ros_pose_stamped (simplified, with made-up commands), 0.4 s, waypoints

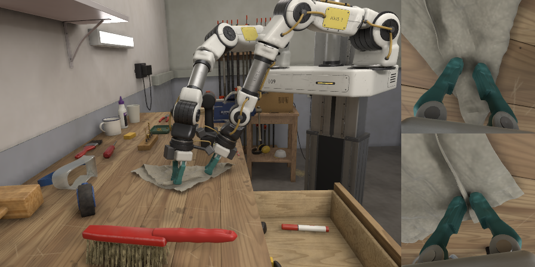R 605 -125 899, 22 -6 -97, 30 96 1, 5. L 483 -114 897, 36 -35 -87, -71 -71 0, 14. Camera 1056 519 1238, -63 -73 -25, -75 66 -5
right_pose: {position: {x: 0.6046, y: -0.1248, z: 0.8989}, orientation: {x: 0.149, y: 0.982, z: -0.014, w: 0.112}}
right_gripper: {position: 0.0052}
left_pose: {position: {x: 0.4828, y: -0.1143, z: 0.8974}, orientation: {x: 0.893, y: -0.368, z: 0.240, w: 0.098}}
left_gripper: {position: 0.0135}

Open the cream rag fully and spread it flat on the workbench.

right_pose: {position: {x: 0.6235, y: -0.1300, z: 0.8990}, orientation: {x: 0.148, y: 0.983, z: -0.015, w: 0.112}}
right_gripper: {position: 0.0076}
left_pose: {position: {x: 0.4822, y: -0.1143, z: 0.8955}, orientation: {x: 0.893, y: -0.368, z: 0.239, w: 0.098}}
